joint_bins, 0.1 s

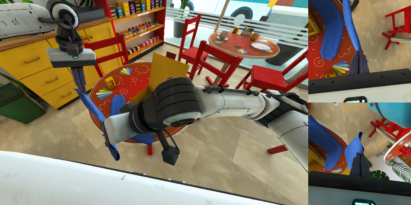R joints 73 9 -75 127 69 -70 72, 238 168 938, -4 67 -74, -66 54 53, 2. L joints 116 57 -114 97 -77 105 -92, 409 375 934, -24 19 -95, -74 60 30, 2. Torso joints 292. Base. Head 9 52. Camera 145 12 1254, 61 10 -78, 16 -99 0

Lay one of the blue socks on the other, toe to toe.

123 128 125 129 122 132 129 9 126 130 127 130 126 127 129 3 128 128 128 128 128 128
